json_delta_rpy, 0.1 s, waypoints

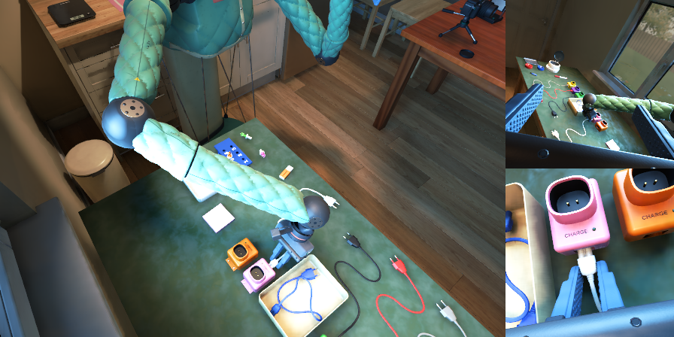R 842 -531 21, -9 -49 -86, -98 19 0, 19. L 613 73 505, 64 -76 -7, -73 -64 24, 110. Camera 999 -829 914, -39 45 -80, 75 66 1

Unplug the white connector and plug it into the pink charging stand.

{"right": {"position": {"x": -1.3, "y": -5.3, "z": -0.4}, "rotation": {"roll": 0.2, "pitch": 0.2, "yaw": -0.1}, "grip": 0.08}, "left": {"position": {"x": 0.4, "y": -0.5, "z": -0.1}, "rotation": {"roll": -0.1, "pitch": 0.0, "yaw": 0.0}}}
